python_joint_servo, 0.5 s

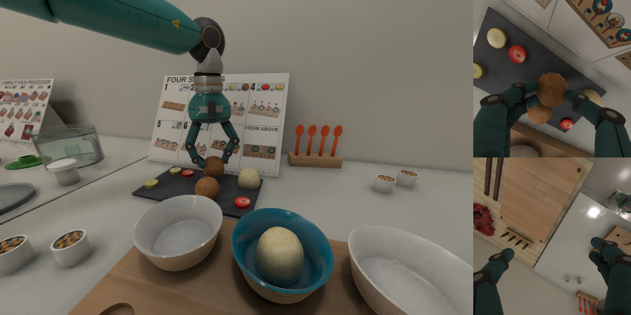R joints 62 135 -38 114 -62 89 70, 271 -503 347, 20 -17 -97, -47 85 -25, 112, tips 0 -65 145, 12 64 147, -12 63 147. L joints 91 49 -85 78 -83 78 -13, 539 178 68, 0 -1 -100, 50 -86 1, 37, tips 0 27 145, 12 -27 147, -12 -26 146. Torso joints 487. Base. Head 16 22. Camera 198 25 221, 89 25 -37, 27 -96 0
right.servo_j([1.083, 2.353, -0.663, 1.988, -1.081, 1.560, 1.228])
right.gripper.move(0.112)
right.move_thumb(0.000, -0.065, 0.145)
right.move_index(0.012, 0.064, 0.147)
right.move_middle(-0.012, 0.063, 0.147)
left.servo_j([1.596, 0.861, -1.480, 1.364, -1.446, 1.370, -0.230])
left.gripper.move(0.037)
left.move_thumb(0.000, 0.027, 0.145)
left.move_index(0.012, -0.027, 0.147)
left.move_middle(-0.012, -0.026, 0.146)
torso.move(0.487)
base.move(0.000, 0.000, 0.000)
head.move(0.274, 0.384)

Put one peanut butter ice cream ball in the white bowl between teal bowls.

right.servo_j([1.083, 2.353, -0.664, 1.989, -1.081, 1.559, 1.227])
right.gripper.move(0.113)
right.move_middle(-0.012, 0.064, 0.147)
left.servo_j([1.617, 0.872, -1.468, 1.366, -1.426, 1.399, -0.240])
left.gripper.move(0.022)
left.move_thumb(0.000, 0.019, 0.143)
left.move_index(0.012, -0.021, 0.145)
left.move_middle(-0.012, -0.020, 0.145)
